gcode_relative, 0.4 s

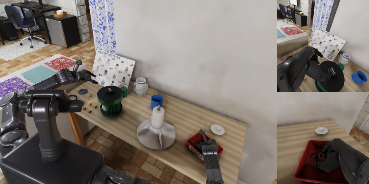R 606 -505 29, 41 42 -81, 71 -71 -1, 24, tips 15 20 124, 15 74 125, 7 43 72, -10 40 62, -22 39 56. L 614 226 317, 53 -56 -64, -73 -68 -1, 45, tips 15 -6 125, 15 -87 125, 6 -44 74, -10 -40 66, -21 -39 60. Base. Camera -158 -365 928, 74 28 -61, 37 -93 2

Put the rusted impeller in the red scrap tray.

T1 G91 G1 X-18.5 Y-18.2 Z57.1 A0.3 B-0.6 C-0.1 S27.1
T1 M100 (index) -0.3 1.0 0.1
T1 M100 (ring) 0.1 -0.3 2.4
T1 M100 (little) 0.0 0.5 1.3
